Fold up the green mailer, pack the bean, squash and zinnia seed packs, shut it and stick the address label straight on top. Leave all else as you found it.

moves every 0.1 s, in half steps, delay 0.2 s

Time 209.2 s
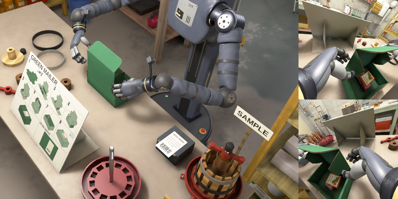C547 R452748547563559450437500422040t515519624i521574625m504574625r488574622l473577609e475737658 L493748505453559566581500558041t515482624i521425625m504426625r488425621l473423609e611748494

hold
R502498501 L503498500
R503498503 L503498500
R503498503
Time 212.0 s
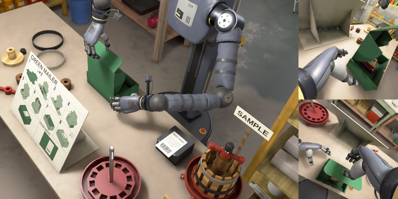C547 R475714515531594516433533434035t515522624i522572625m504572625r488572622l473575609e469691601 L499763499483562577596491528096t515512623i521395624m504394626r487393622l473399604e606745492

Re509488489 L500504500
hold
hold
hold
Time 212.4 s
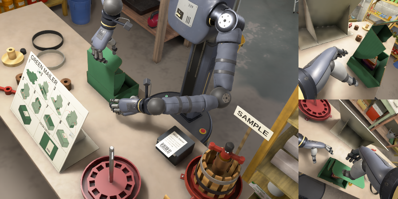C547 R480714511527593524431536437035t515522624i522572625m504572625r488572622l473575609e475683592 L499766499487562577597490523096t515512623i521395624m504394626r487393622l473399604e604745492

hold
R501500496
R500502497 L500502500
hold
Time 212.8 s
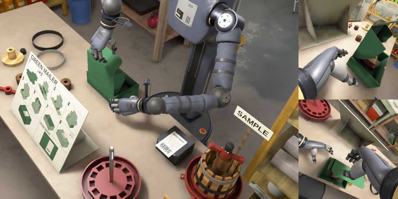C547 R480714511527593524431536437035t515522624i522572625m504572625r488572622l473575609e475683592 L499766499487562577597490523096t515512623i521395624m504394626r487393622l473399604e604745492

L500500500
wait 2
R503510505497500503500 L490508515
R506522508496500505500 L480518530
R508528509495500506500 L475522539
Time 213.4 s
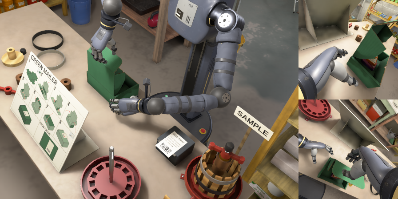C547 R480714510527593524431536437035t515522624i522572625m504572625r488572622l473575609e475683591 L499766499487562577597490524096t515512623i521395624m504394626r487393622l473399604e604745492

R507526511495500506500 L477520536498502499500
R509526511495500506500 L488514532
R509526508495500506500 L502506523500500500500
R506516505 L505502512
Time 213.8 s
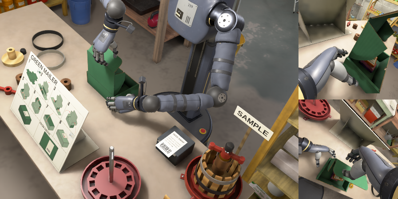C547 R481719512523595521430531436035t515522624i522572625m504572625r488572622l473575609e472687595 L494770506488562577597490523096t515512623i521395624m504394626r487393622l473399604e600747495

hold
L500500500
Rt499500500
hold
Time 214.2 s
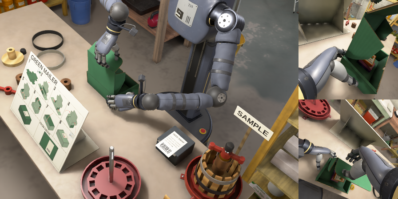C547 R483723513520596518429527435035t515522624i522572625m504572625r488572622l473575609e471690597 L494771509488562577597490523096t515512623i521395624m504394626r487393622l473398604e601748496

hold
L500500503
R500498503
hold
hold
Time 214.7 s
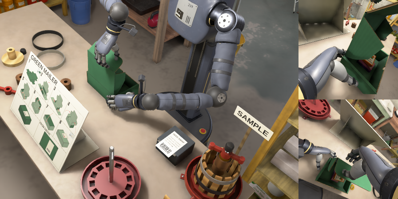C547 R483723513520596519429527435035t515522624i522572625m504572625r488572622l473575609e471690597 L494771509488562577597490523096t515512623i521395624m504394626r487393622l473398604e601748496

hold
R518508516491500511500t500498500i499502500m500502500r500502500l500502500
R538518533482500521500t500495500i499505500m500505500r500505500l500505500
R544530541482500518500t501494500
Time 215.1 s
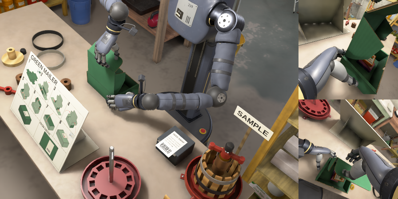C547 R483723514519597518429526435035t515522624i522572625m504572625r488572622l473575609e471690597 L494771509488562577597490523096t515512623i521395624m504394626r487393622l473398604e601748496

R543536539487500512500t501494500m500504500r500504500l500504500
R536544531491500511500t501492500i500504500m500504500r500504500l500504500
R529550525492500509500t500492500m500504500r500504500e495522515
R523554520492500509500t500491500i500505500m500505500r500505500l500505500
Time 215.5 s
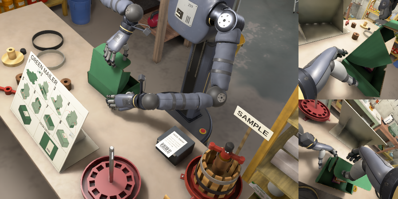C547 R491729522506600505426508433046t515516624i521577625m504577625r488578622l473580609e467695604 L494771510488562577597490523096t515512623i521395624m504394626r487393622l473398603e601748496

R515554516491500511500t500493500
R511550512488500514500t501495500i500503500m500503500r500503500
R509546508487500515500
R506544505486500517500t501501501
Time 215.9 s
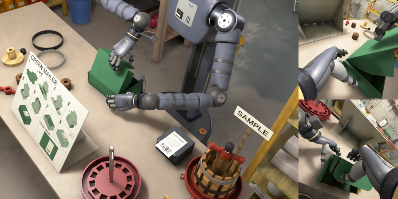C547 R495740525498600498426498433061t515506624i521582625m504582625r488583622l472586609e466701607 L494771510488562577597490523096t515512623i521395624m504394626r487393622l473398603e601748496

R505542504486500517500t501503501
R502538501487500515500t500504501
R499536502490500512500t500505500
R499534502490500512500t500506500e504516501
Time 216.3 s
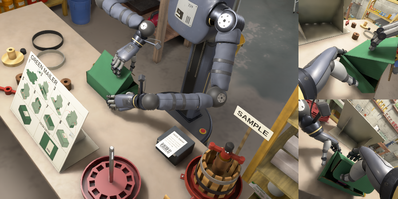C547 R497749526487598488427482433064t516504624i521583625m504584625r488584622l473586610e467707609 L494771509488562577597490523096t515512623i521394624m504394626r487393622l473397603e601748496

R499530502490502512500t500507500e503512500
Rt499507500
R497506497497500503500t499508500
Li500503501
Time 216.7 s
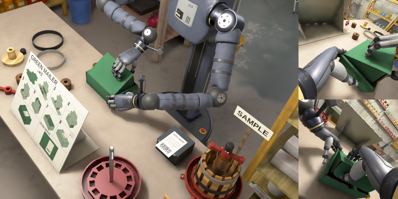C547 R497755527479596481429472435062t516506624i521583625m504584625r488584622l473586610e467711609 L494771509488562577597490523096t515512623i521392624m504394626r487393622l473397603e601748496

Rt500508500
Li501504502
R497504497497500503500
R498510499495500506500 Li501505502
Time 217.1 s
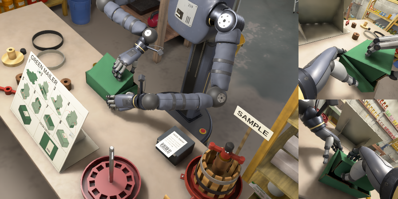C547 R497756527479596480429471435059t515509624i521583625m504584625r488584622l473586610e468711609 L494771509488562577597490523096t515512623i521392623m504394625r487393622l473397603e601748496

R500514500495500506500 Li501505502
R502514501496500507500
R503510503
R503510503500502500500 Li500505502
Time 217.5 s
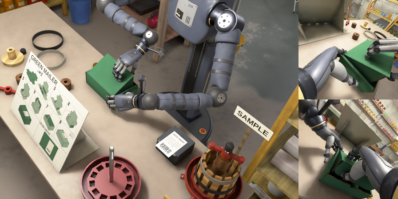C547 R498758527476595478431467436058t514511624i521583625m504584625r488584622l473586610e468712610 L494771509488562577597490523096t515512623i521393624m504394625r487393622l473397603e601748496

R500510503503502497500t501504500
R502508504t502502501i500501501m500500501r500502500l500502500
R506508508507500495500t502499501i500503501m500503501r500504500 Li501505502
R511506512512500489500t502501500m500501500r500502500l500502500
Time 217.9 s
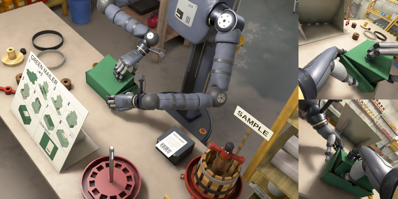C547 R499759528476595478430467436060t514511624i521585625m504586625r488584622l473586610e468714609 L494771509488562577597490523096t515512623i521394624m504394625r487393622l473397603e601748496

R509504511516500485500t501496500i501505500m500504500r500506500l500504499
R508506507517500480500t500495500r500504500
R506510505517500480500t499491500i501507499m500505500r500506500l500505498 Li500501500
R505510504518500482500i500505499r500503500e498494499 Li499500500
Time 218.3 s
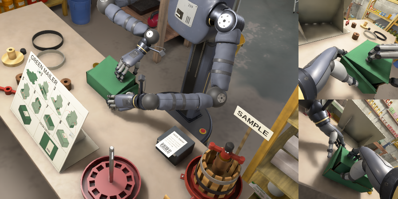C547 R501760530484598485428478434067t516508625i521590626m504591625r488589622l472590609e468714610 L494771509488562577597490523096t515512623i522397625m504394625r487393622l473397603e601748496

R503508503517500483500t499495500m500503500r500503500l500504499e498492499 Li500499500
R502508501513500485500t500498499i499500500e500496500 Li500498499
R499510502512500486500i500498500 Li500497499
R499510502510500488500 Li500497499
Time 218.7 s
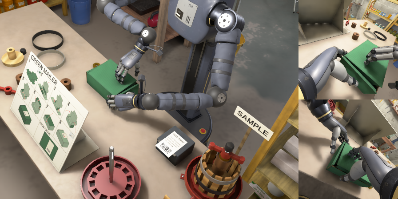C547 R503762531496600497427495432080t515500625i521596625m504596625r488593622l473594607e468713610 L494771509488562577597490523096t515512623i521398625m504394625r487393622l473397603e601748496

R498510499508500491500t500499500m500499500 Li500496499
R500510500m500498500
R500508500m500497500
Rm500497501
